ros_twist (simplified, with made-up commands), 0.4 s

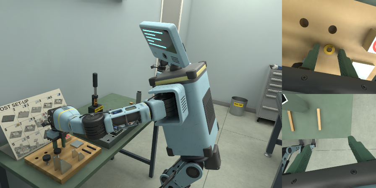R 346 -436 208, 14 2 -99, 14 -99 0, 81. L 569 435 17, -1 0 -100, -4 -100 0, 41. Base. Camera -217 1086 719, 40 -85 -35, -89 -45 6

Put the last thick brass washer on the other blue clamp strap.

right_twist: {linear: {x: 0.000, y: 0.000, z: 0.000}, angular: {x: 0.00, y: 0.00, z: 0.00}}
right_gripper: {position: 0.081}
left_twist: {linear: {x: -0.001, y: 0.001, z: -0.024}, angular: {x: 0.00, y: 0.00, z: 0.00}}
left_gripper: {position: 0.041}
cmd_vel: {linear: {x: 0.000, y: 0.000}, angular: {z: 0.000}}
